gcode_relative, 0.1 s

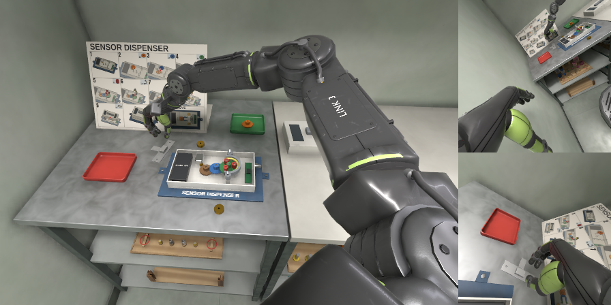R 650 -190 883, 2 0 -100, 85 52 2, 20, tips 15 29 124, 24 64 126, 6 64 125, -10 42 62, -22 39 58. L 269 415 1074, 0 0 -100, -85 53 0, 96, tips 15 12 123, 21 -106 124, 4 -106 125, -13 -107 122, -28 -104 102. Base. Head -36 45. Camera 88 -46 1340, 57 -41 -71, -59 -81 0

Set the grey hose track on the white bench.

T1 G91 G1 X-11.4 Y-7.9 Z4.6 A0.0 B0.1 C-5.5 S20.4
T1 M100 (little) -0.3 -0.3 1.1
T2 G91 G1 X-0.3 Y-0.1 Z0.1
